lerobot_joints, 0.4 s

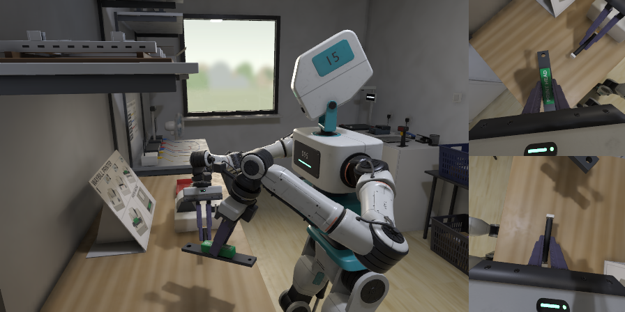R joints 74 8 -61 73 -104 89 -27, 526 65 59, 2 39 -92, 100 -6 0, 16. L joints 71 58 -45 102 -95 96 1, 519 281 151, 32 -26 -91, -62 -78 0, 25. Torso joints 359. Base. Camera 629 961 580, -22 -94 -26, -97 23 -1
{"right_j1.pos": 73.6, "right_j2.pos": 7.7, "right_j3.pos": -61.1, "right_j4.pos": 73.4, "right_j5.pos": -103.6, "right_j6.pos": 89.2, "right_j7.pos": -27.4, "right_grip.pos": 12, "left_j1.pos": 70.9, "left_j2.pos": 57.8, "left_j3.pos": -45.0, "left_j4.pos": 102.3, "left_j5.pos": -94.7, "left_j6.pos": 95.9, "left_j7.pos": 0.6, "left_grip.pos": 20, "t1.pos": 359.1, "forward.pos": 0.0, "left.pos": 0.0, "turn_left.pos": 0.0}

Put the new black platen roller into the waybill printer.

{"right_j1.pos": 75.0, "right_j2.pos": 20.3, "right_j3.pos": -55.0, "right_j4.pos": 86.9, "right_j5.pos": -96.9, "right_j6.pos": 97.9, "right_j7.pos": -25.2, "right_grip.pos": 0, "left_j1.pos": 71.1, "left_j2.pos": 57.8, "left_j3.pos": -45.0, "left_j4.pos": 102.2, "left_j5.pos": -94.7, "left_j6.pos": 96.0, "left_j7.pos": 0.7, "left_grip.pos": 0, "t1.pos": 358.4, "forward.pos": -0.2, "left.pos": 0.0, "turn_left.pos": 0.0}
